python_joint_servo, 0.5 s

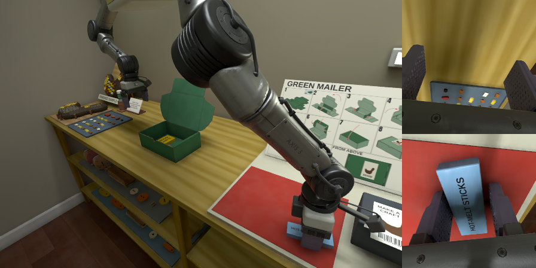R joints -28 42 1 60 61 -43 23, 102 -615 28, 0 0 -100, -81 -59 0, 46. L joints -33 53 -67 128 -14 -70 8, -43 224 183, 0 0 -100, -95 -30 0, 94. Torso joints 752. Base. Camera -263 -781 478, 44 78 -45, 85 -52 -7
right.servo_j([-0.495, 0.729, 0.018, 1.042, 1.057, -0.754, 0.409])
right.gripper.move(0.046)
left.servo_j([-0.570, 0.930, -1.165, 2.240, -0.246, -1.220, 0.148])
left.gripper.move(0.094)
torso.move(0.752)
base.move(0.000, 0.000, 0.000)

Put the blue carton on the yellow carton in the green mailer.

right.gripper.move(0.039)
